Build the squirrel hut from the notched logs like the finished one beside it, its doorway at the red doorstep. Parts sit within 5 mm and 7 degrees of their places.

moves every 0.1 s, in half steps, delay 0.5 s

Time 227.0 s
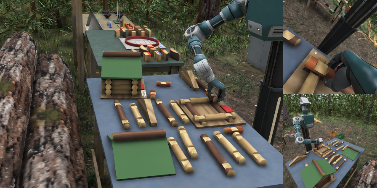C524 R607684663500600502597500523028t514526624i521568626m504569625r487561622l473563609e583611728

Rt500499500i500502500m500502500r500503500l500503500
Rt500498500i500502500m500503500r500503500l500503500
Rt500495500i500506500m500506500r500507500l500507500
Rt501492500i500508500m500507500r500514500l500513500
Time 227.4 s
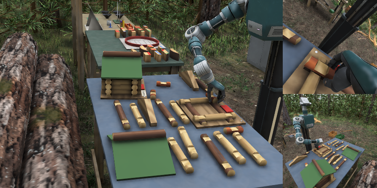C524 R607686663500600502597500523029t514525624i521568625m504569625r487561622l473563609e584612728

Rr500511500l500513500
Rr500509500
hold
R502488498m500501500l500502500
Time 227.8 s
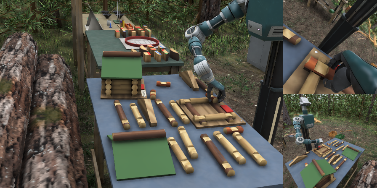C524 R607685663500600502597500523033t514523624i521571626m504571625r487564622l473566609e584612728

R502468500l500501500
R502454514
R501452542500500502500e488468550
R499460573499502504500
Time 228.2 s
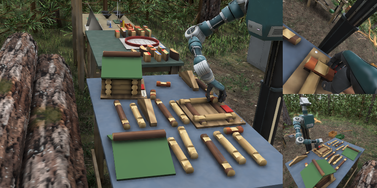C524 R607685663500600502597500523048t515516624i521578626m504578625r487577622l473580609e584612728

R497470591499500506500
R497480601499500506500
R497488601499500506500
R497494601497500506500
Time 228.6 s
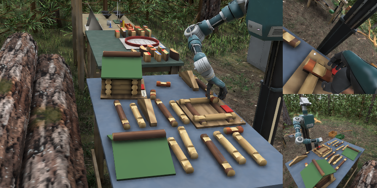C524 R607680664499600502597500523049t515515624i521578626m504579625r487579622l473581609e582610730

R499498601497500506500
R499502603499500508500
R497506603499500508500
R497510601499500506500
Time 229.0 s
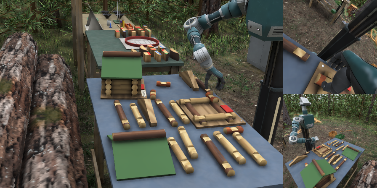C524 R606673682495600500597504523049t515515624i521578626m504579625r487579622l473581609e584602749

R496514599499500506500
R497518591499500506500
R498522579499500506500
R498528561
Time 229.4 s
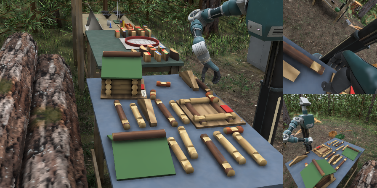C524 R605672704490599498597510523049t515515624i521578626m504579625r487579622l473581609e593593769

R499532540500500502500
R501526520e502496502
R503512508
R502502500
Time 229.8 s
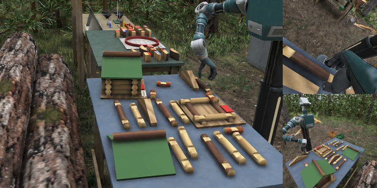C524 R604675725485599497596515523049t515515624i521578626m504579625r487579622l473581609e605583783

hold
hold
R500516498500500502500
R500532498
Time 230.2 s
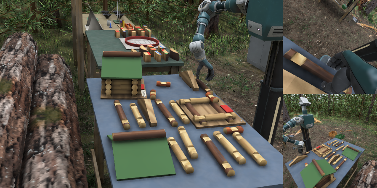C524 R603681735484599496596517523049t515515624i521578626m504579625r487579622l473581609e609580786

R500536498
R502532500
R502526498
R502520498t500503500i500497500m500497500r500497500l500498500
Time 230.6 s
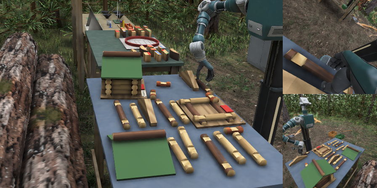C524 R603682735483599496596517523049t515515624i521578626m504579625r487579622l473581609e609580786

R502512500t500508500i500491500m500491500r500491500l500493500
R504506498t500512500i500488500m500488500r500488500l500489500
R504502498t500511500i500487500m500487500r500487500l500489500
Rt500510500i500494500m500492500r500494500l500489500
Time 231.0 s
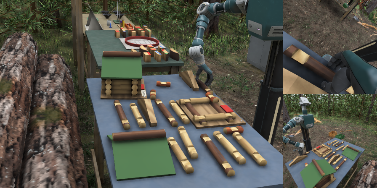C524 R603689735483598496596518523049t515515624i521578626m504579625r487579622l473581609e607584784

Rt500503499i500498499m500500499r501498499l500494500
Rt501513496i500495498m500500498r501497499
Rt502521494i499491497m501497498
Rt501522494i499489497m501495498r500497499
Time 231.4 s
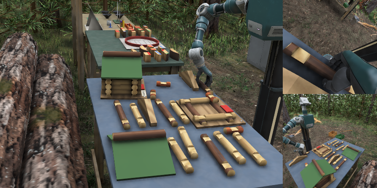C524 R603692735483598496596518523032t515523624i521569626m504570626r487569622l473573609e607586783

R502494500i499487496m500493498l500498500
R502476500t501521494
R502452498
R504428498i500488497
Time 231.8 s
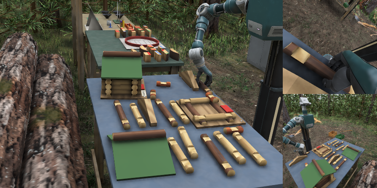C524 R603692735483598496596518523030t516523624i521568626m504568625r488567622l472565609e607586783

R502410498
R501400494
R498402484
R490426451
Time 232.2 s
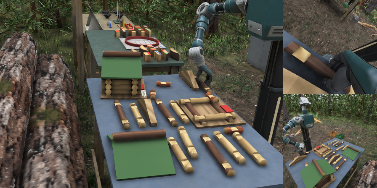C524 R603689735483598496596518523028t516524624i521567625m504567625r487567622l472563609e607585784

R480454418
R471476397e425538445
R470488393
R472494393t499521494
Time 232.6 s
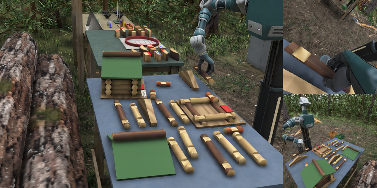C524 R603670735483598496596518523028t516524624i521568626m503567625r487567622l472563609e612576789

R475498394
R473500395
R473502395
R473504395
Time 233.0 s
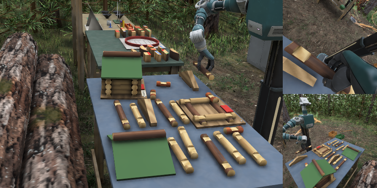C524 R598661717483598496596518523028t516524624i521568626m503567625r487567622l472563609e603579783

R473506395e452522407
R473510395
R473512397
R475516396
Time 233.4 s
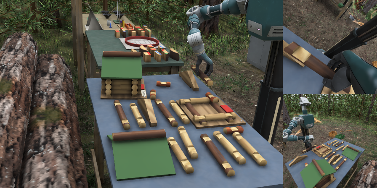C524 R591661695483599496596517523028t516524624i521568626m503567625r487567622l472563609e588588766

R475520396
R475526398
R476530404
R480536418
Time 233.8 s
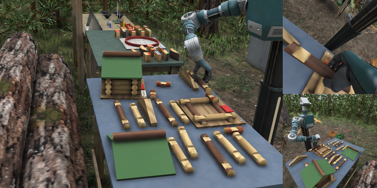C524 R585663673483599497596517523028t516524624i521568626m503567625r487567622l472563609e578594745

R483538432
R490542455
R495540474
R499524490e504504481
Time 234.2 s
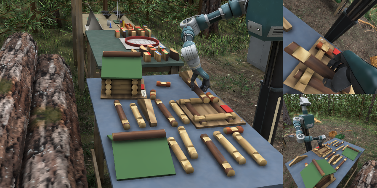C524 R579668651484599496596517522028t516524624i521568626m503567625r487567622l472563609e574599724

hold
R502498498
hold
R502500500
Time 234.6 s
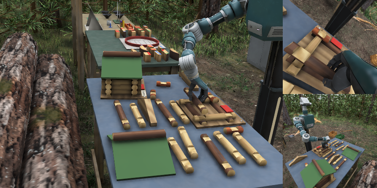C524 R576676639484599497596517522028t516524624i521568626m503567625r487567622l472563609e576603707

R504510500500494500500
R504520498500490500500
R504522498
R502520498t499521494m501495499
R502516500
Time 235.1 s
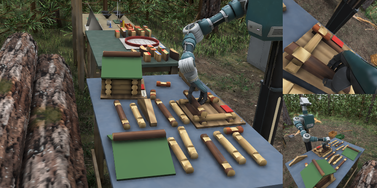C524 R576678638483598496596517522028t516524624i521568626m503567625r487567622l472563609e577603705

R504512500
R504508500
R502506498t499516496i500490498m500496499r500498499
Rt500505499i500497499m500498499r500499500
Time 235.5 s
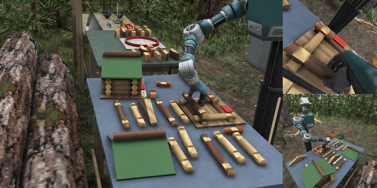C524 R576682638483599495595517527028t516524624i521568626m503567625r487567622l472563609e578604704

R502498498t500499500i500501500m500501500r500501500l500501500
R502498500t500499500i500502500m500502500r500501500l500502500
Rt500499500i500502500m500502500r500502500l500503500
Rt500498500i500502500m500503500r500503500l500503500
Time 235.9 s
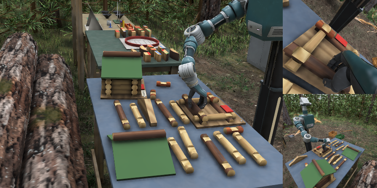C524 R576685638484599495595517527028t515524624i521568626m504568626r487567622l472563609e579606703

Rt500495500i500506500m500506500r500507500l500507500
Rt500492500i500508500m500508500r500509500l500513500
Rt500495500l500513500
Rt500497500
Rt500501500i500499500m500499500r500499500l500502499
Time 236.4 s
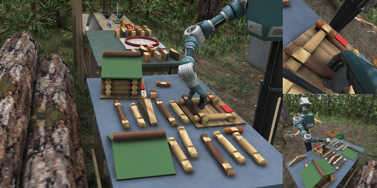C524 R576685638483599495595517527033t515522624i521570626m504570626r487569622l472566610e579606703

R502486500t500499500i500501500m500501500r500501500l500502500
R502464500
R498446512502508500500
R490440532502518498500
